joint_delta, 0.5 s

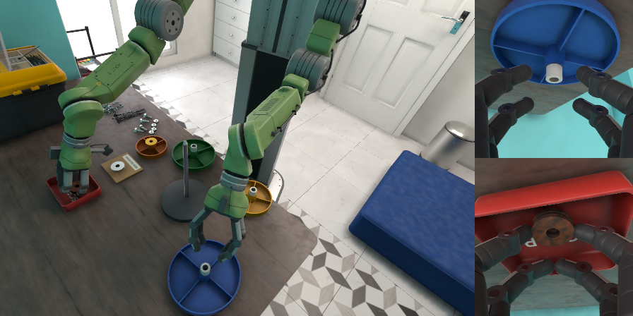R joints 8 42 -2 29 155 56 102, 677 -317 26, 33 -18 -93, 50 87 0, 36, tips 18 -26 146, 18 26 146, -18 8 141, -18 -8 140. L joints -10 15 14 57 154 59 91, 683 130 85, 59 3 -81, -7 100 -1, 41, tips 19 28 146, 18 -28 146, -18 -28 146, -18 28 146. Torso joints 802. Base. Camera 932 227 632, -69 -21 -69, -40 91 12

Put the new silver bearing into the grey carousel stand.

R500401594612474626438518t500491500i500509501m500526506r500474506 L500499501501500501500500t500499500i500500500m500500500r500500500 B500500500
